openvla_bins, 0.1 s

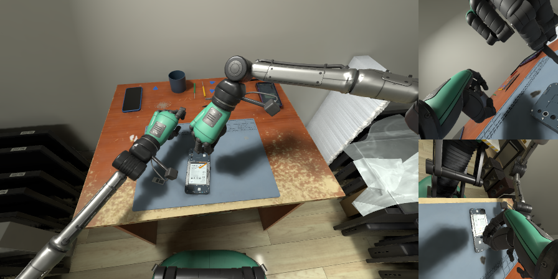R 4 25 497, -3 50 86, -66 64 -39, 0, tips 13 38 124, 21 48 122, 4 54 123, -9 33 67, -19 34 62. L -94 -58 587, 26 -20 94, -38 88 29, 10, tips 17 -29 107, 18 -65 108, 6 -43 74, -10 -40 66, -21 -40 60. Base. Head 0 44. Camera 1258, 0 -60 -80

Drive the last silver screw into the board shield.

128 127 129 129 110 104 1 128 128 128 128 128 128 128 128 128 128 128 128 128 128 128 128 128 128 128 128 128 27 128 128 128 128 128 128 128 128 128 128 128 128 128 128 128 128 128 128 128 128
